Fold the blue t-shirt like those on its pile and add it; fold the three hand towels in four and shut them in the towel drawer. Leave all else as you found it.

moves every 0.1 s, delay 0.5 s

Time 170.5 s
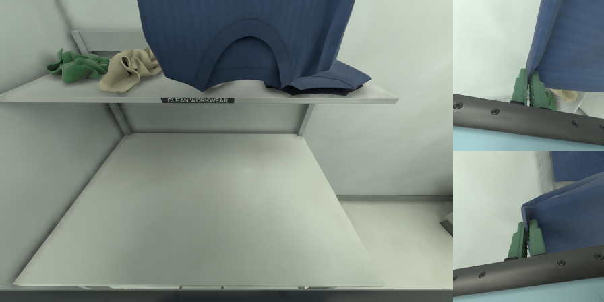C543 R538447336499540592501592460006e595479272 L481447336500540591501591460006e429476271 E500543

B509484501
B505492500
hold
B500500500
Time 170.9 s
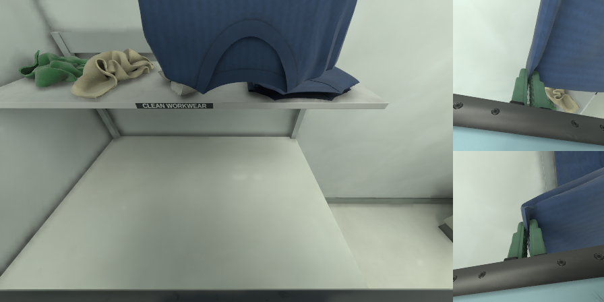C543 R538447336499540592500592460006e594479271 L481447336499541591501591459006e428476270 E500543

B500499500
B501497500
B502496500
B503496501
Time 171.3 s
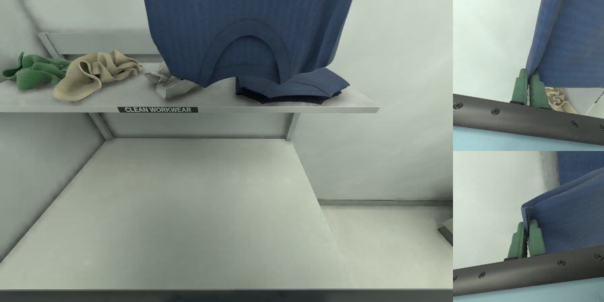C543 R538447336499540592500592460006e592479270 L482447336499541591500591459006e426476269 E500543

B503495501
B503495500
B503494500
B503493500
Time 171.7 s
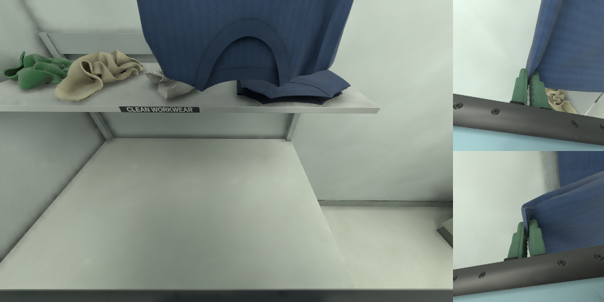C543 R538447336499540592500592460006e593479271 L481447336500540591501591460006e427476270 E500543

B504493500
B505493500
B505492500
B504491501
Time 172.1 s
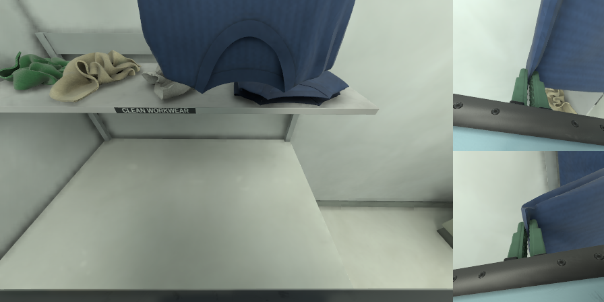C543 R538447336499540592500592460006e593479271 L481447336499541591501591459006e428476270 E500543

B504491501
B505491500
B505491500
B505491500
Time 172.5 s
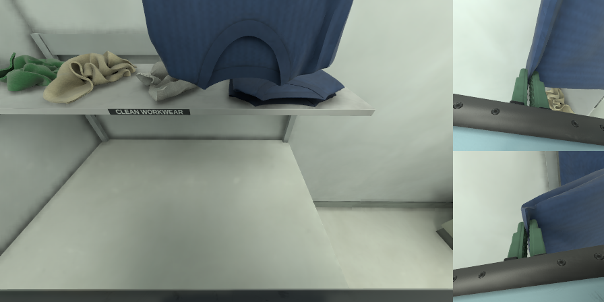C543 R538447336499540592500592460006e593479270 L481447336499540591501591460006e427476269 E500543

B505491500
B505491500
B505491501
B505491501
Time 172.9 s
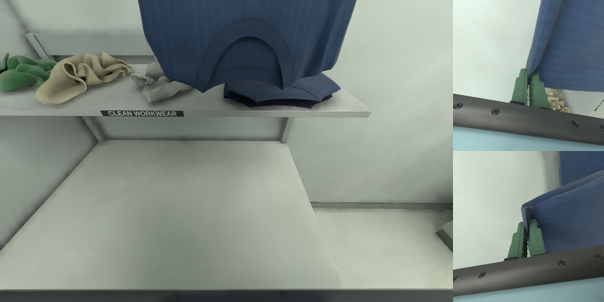C543 R538447336499540592500592460006e593479271 L481447336499540591501591460006e427476270 E500543

B505491500
B505492500
B505492500
B504493500
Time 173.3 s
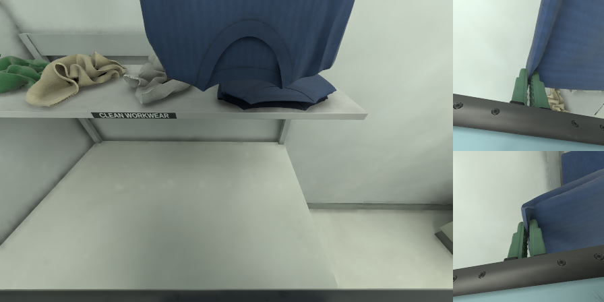C543 R538447336499540592500592460006e593479271 L481447336499541591501591459006e428476270 E500543

B504493500
B503494501
B503494501
B503495500
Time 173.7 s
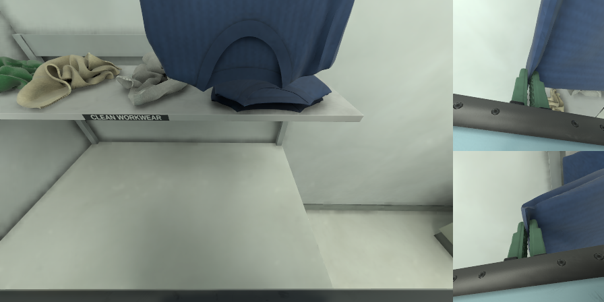C543 R538447336499540592500592460006e593479271 L481447336499541591501591459006e427476270 E500543

B503495500
B502496500
B501497500
B501498500
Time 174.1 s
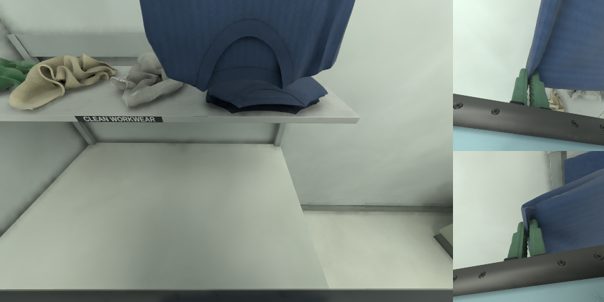C543 R538447336499540592500592460006e593479270 L481447336499541591501591459006e427476269 E500543

hold
hold
hold
hold
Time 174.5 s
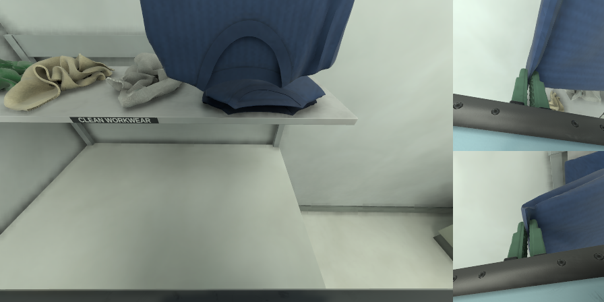C543 R538447336499540592500592460006e593479270 L481447336499541591501591459006e427476269 E500543

hold
hold
R500500500 L500500500
hold
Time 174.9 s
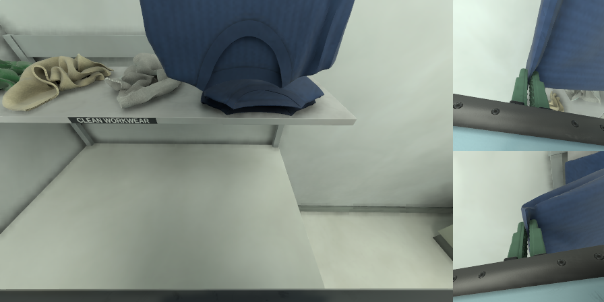C543 R538447336499540592500592460006e593479270 L481447336499541591501591459006e427476269 E500543

hold
hold
hold
hold
hold
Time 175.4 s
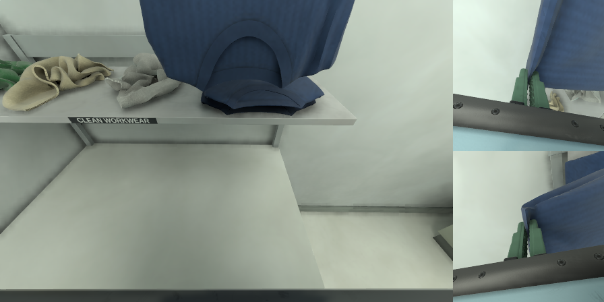C543 R538447336499540592500592460006e593479270 L481447336499541591501591459006e427476269 E500543

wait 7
E500499
E498484
E495457
E491430
E490418
E491428
hold
R500500500 L500500500
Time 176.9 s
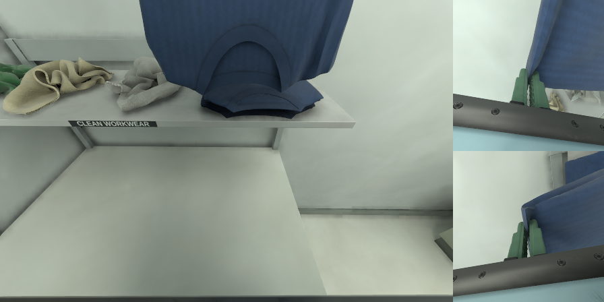C541 R538448336498540592500592460006e593480270 L481448335499541591501591459006e427477269 E500541

hold
hold
hold
hold
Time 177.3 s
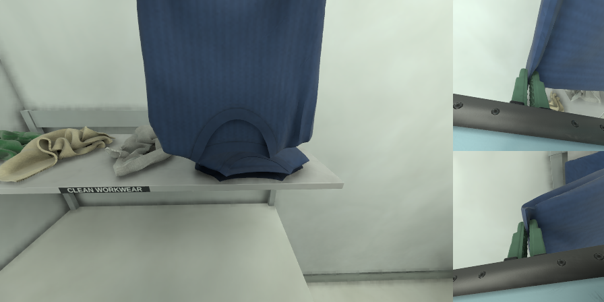C521 R534455334495540591502592460006e591487271 L477455332496541591502591460006e425484263 E497522

hold
R502500499 L502500499
R505500499 L505500499
R507500498 L507500499
R508500498 L507500498e506501504
R505500499 L505500499e506504508
Le504505509
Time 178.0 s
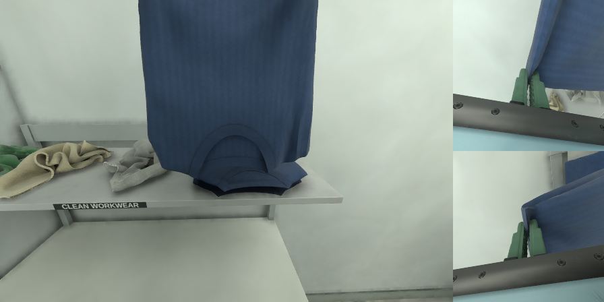C520 R534455334495540591502592460006e591488271 L477455332495541591502591460006e426485263 E497520

L499499500e503506509
R502500499500500500508 L501499499500500500508e505505508
R507500498 L506501499e507504507
R508500498501501500506 L508500498501500500506e507503506
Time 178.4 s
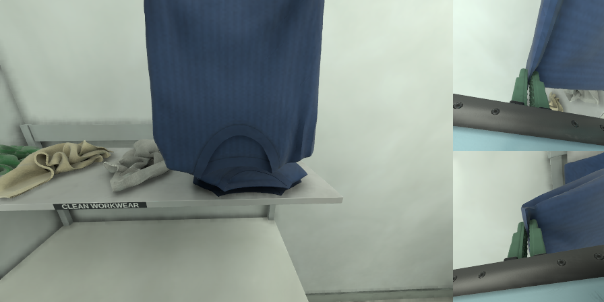C520 R536455334495540591502592460006e593488271 L480455331496541591502591459006e428485265 E497520

R505501499 L505500499e506504507
R501500500500500500500 Le505505508
R500499500500500500505 L499500500500500500505e506505508
R504501499 L504501499
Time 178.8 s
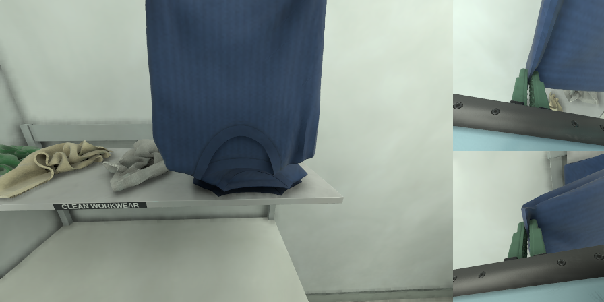C520 R537456333495540591502591460007e595488270 L481455331496541591502591459007e431487268 E497520

R509502499500500500500 L509502499
R508500499 L508500499e508502504
Le508504507
R500500500500500500504 L499500501500500500504e506506508
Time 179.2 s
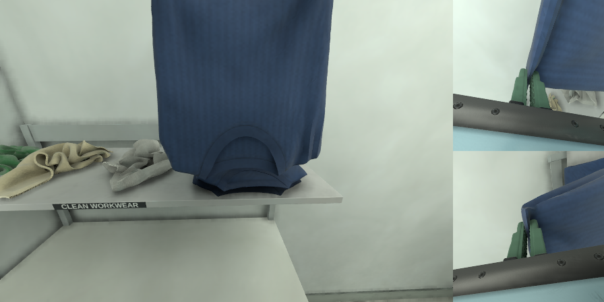C520 R539456333495540592502592460007e595489270 L482455330496540591502592460006e433489271 E497520

R502501500 L501501500e507505506
R508502499500500500490 L508502499500500500490
R512503498 L512504499
R512502498 L512502498
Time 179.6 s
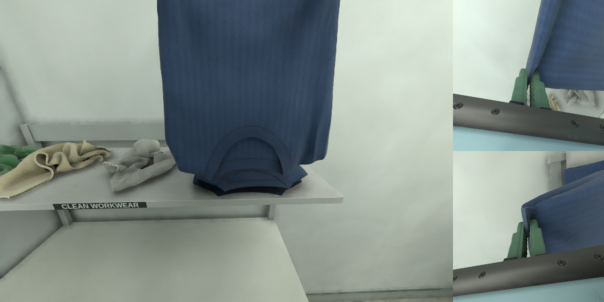C520 R541456333495540591502592460007e597489270 L485456330496540591502592460006e436491273 E497520

R509504499500501500500 L509504499
R506506500 L506506501
R503507500 L503507501
R502509501 L501509501
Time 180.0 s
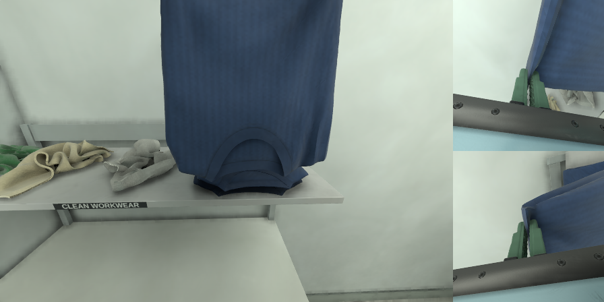C520 R544457333495541591502591460006e600490269 L487456330496541591502591459006e440492275 E497520

R501512502 L500511502e492505505
R500515504 L500515504e487504503
R499517506 L500517506e485503501
R499518507 L499518507e485503501
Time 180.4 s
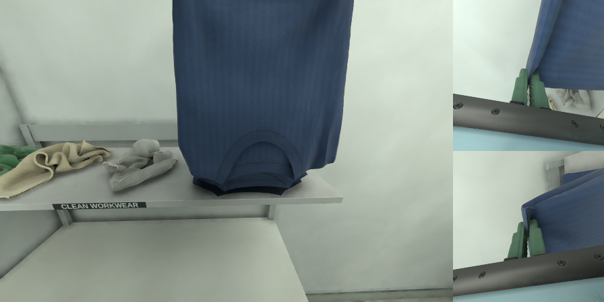C520 R547458332496540591501591460006e603492269 L491458330496541591502591459006e441492275 E497520

R500516508 L499516508e488504502
R500513509 L499513509
R500513512499500499500 L499512512499501500500
R499510514 L499510514
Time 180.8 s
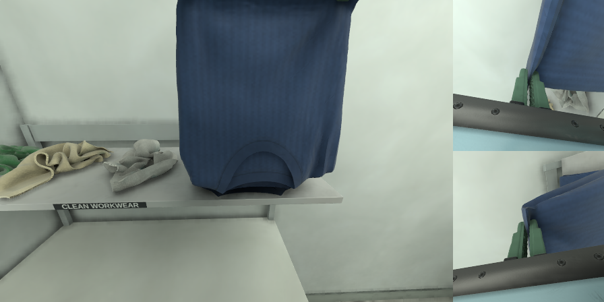C520 R548465334496540591501591460006e607496271 L491465331496540591502592460006e436495278 E497520

R499510516 L499510515
R500510517 L500510516500500500500
R500509516500500500500 L500510516
R500510516499500500500 L500510516500500500500
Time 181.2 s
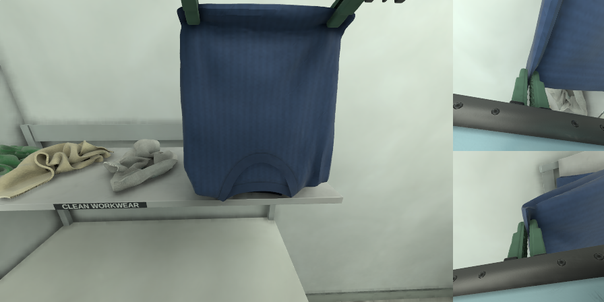C520 R547471337496541591501591459006e609498273 L491471335496541591502591459006e433496279 E497520

R499511515 L499511515499499500500
R499512514 L499511514
R500511513499500500500 L499511514499500500500
R500511513 L499511513
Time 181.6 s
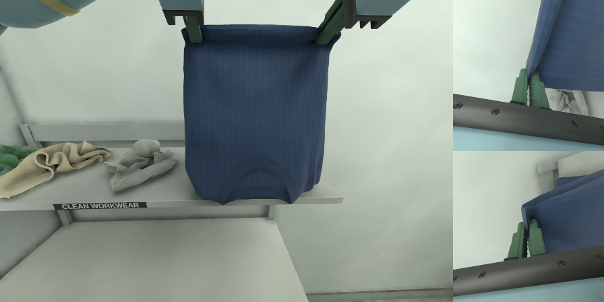C520 R547476345496542591502591458006e608501276 L490476342496542591502591458006e432500282 E497520

R499511512 L499511512
R500511512 L500511512
R500511512499500500500 L499510512499500500500
R500510511 L499510512
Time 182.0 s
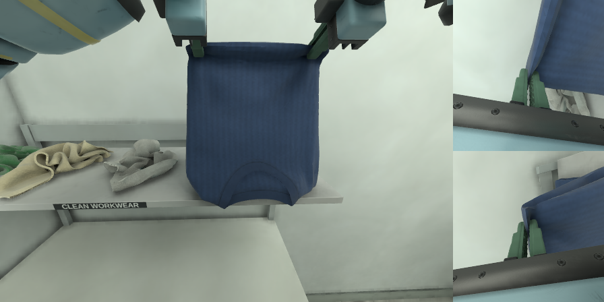C520 R547481351496543590502590457006e608504279 L490481349496543590502590457006e432504285 E497520

R499510511 L500511511
R500510511500500500500 L500510510500500500500
R500509510499500500500 L499509509499500500500
R500509509 L499509509
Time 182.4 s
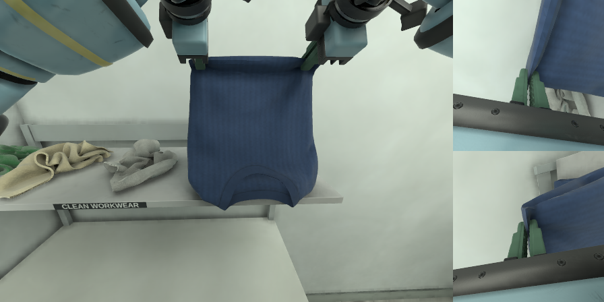C520 R547486357496544590502590456006e608507282 L490486354496544590502590456006e432507287 E497520

R499509508 L500509509
R500508508 L500508508
R500507507 L499507507499500500500
R500507506499500500500 L499507507
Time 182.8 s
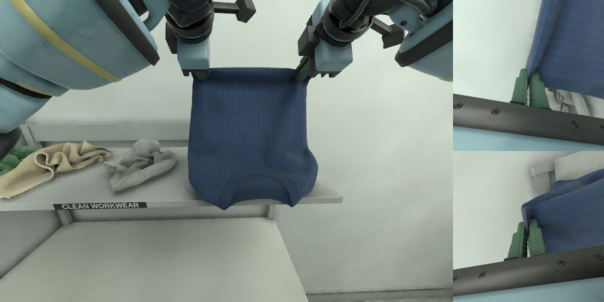C520 R547491362496545589502589455006e607509283 L490491359496545589502589455006e432509289 E497520

R500507506 L500506506
R500506506 L500506505
R500505505 L500505504
R500504504 L500504504
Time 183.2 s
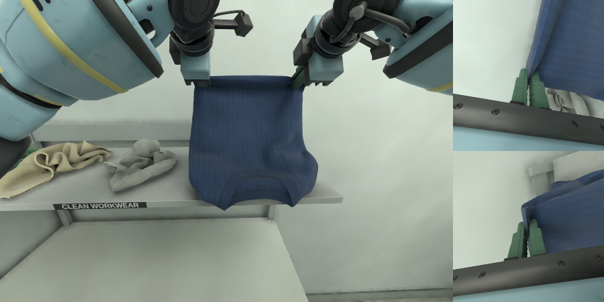C520 R546494365496545589502589455006e607511285 L490495363496546589502589454006e432512290 E497520

R500503503 L499503503
R500503502 L500503503
R500502501 L500502502
hold
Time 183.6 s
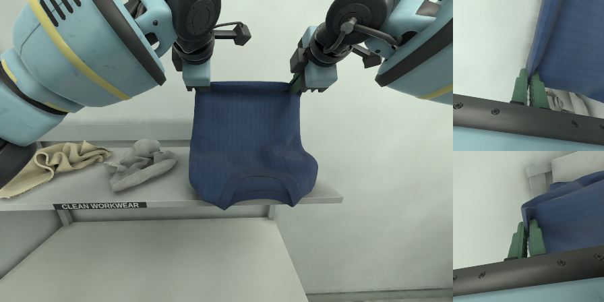C520 R546497368496546589502589454006e607512286 L489497365496546589502589454006e432513291 E497520

hold
hold
hold
hold
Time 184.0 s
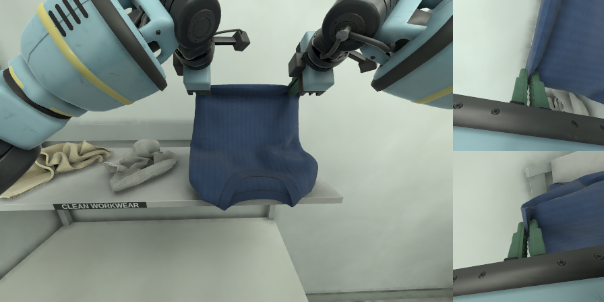C520 R546499369496546589502589454006e607512287 L489499367496546588502589454006e432514292 E497520

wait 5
R500500502499500500500 L500500501499500500500
R500500504 L499500503499500500509
R500500505 L499500505
R500501506500501500507 L500500507500500499507
R500501508 L500501508
R500500509500500500504 L499501509499500500505
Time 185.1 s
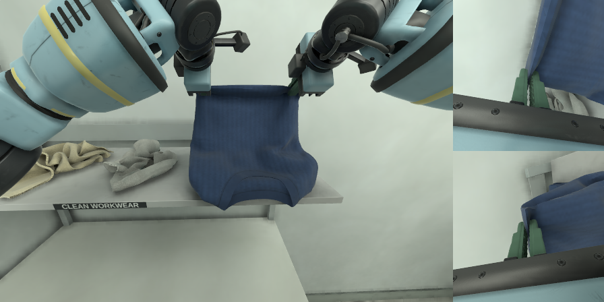C520 R546499369496546588502589454006e607513287 L489499367496547588502588453006e432514292 E497520

R500501510499500499500 L499501510
R500501511499500499490 L500501510500500500490
R500502512499500500500 L499502511499500500500e504498499
R500503512e494499503 L499502512
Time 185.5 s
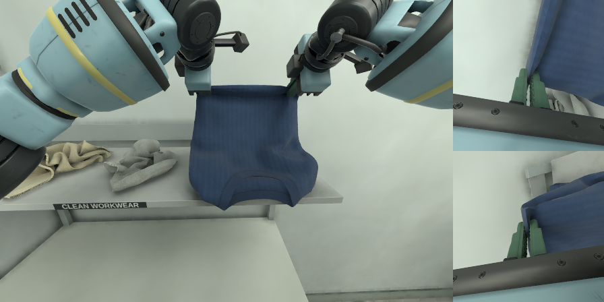C520 R546499372497547588501588453007e605512288 L489499370497548588502588453007e433515292 E497520

R500503513499500500500e493499503 L499502512
R500502513e492499504 L499503512499500500500
R500505513499500500500 L499506513
R500503513499500500500 L500504513
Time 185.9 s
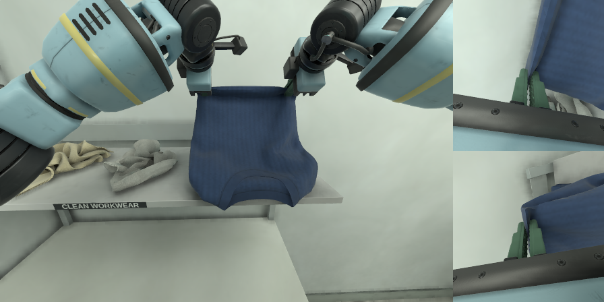C520 R546500377497549587502587451006e602513289 L489500375497549587502587451006e436514292 E497520

R500506512 L499506513499500500500
R499506512 L499506512
R500507512499500500500 L500507512499500500500
R500509512 L499508512
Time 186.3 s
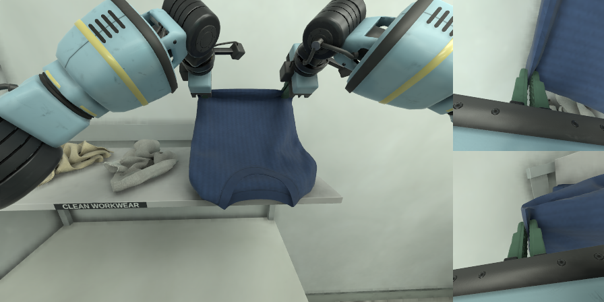C520 R546502383497550586502586450006e599513291 L489502380497550586502586450006e439515293 E497520

R500510511499500500500 L500509511499500500500
R500510510 L499510510
R500510509499501500500 L499510509
R500510509 L499510509499499500500
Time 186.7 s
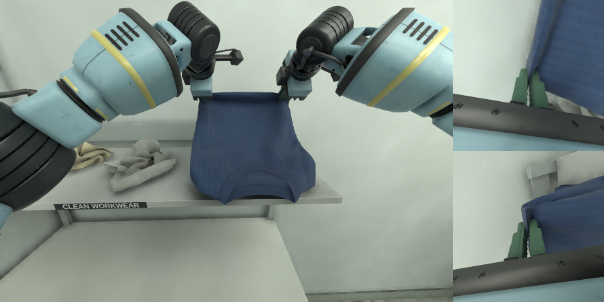C520 R545504388497551586502586449006e596514293 L488504385497552586502586448006e442516293 E497520

R500510508499500499500 L499511508
R500510507 L500510507499500500500
R500509506 L500509507
R500508506 L500508506
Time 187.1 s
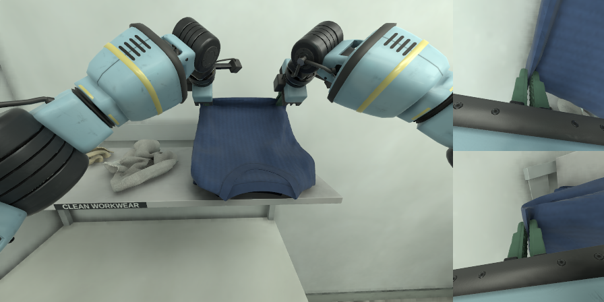C520 R545508393497553585502585447006e594516295 L488508390497553585502585447006e445517294 E497520

R500507505499500500500 L500508504
R500506504 L500506504499500500500
R500505502 L499505503
R500504502 L500503502
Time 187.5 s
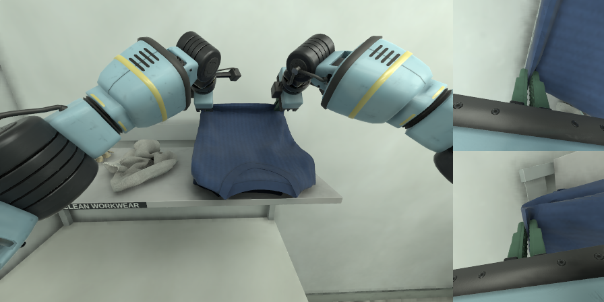C520 R545513396497554584503584446006e592518297 L488513394497554584502584446006e447520295 E497520

L499502501
hold
hold
hold
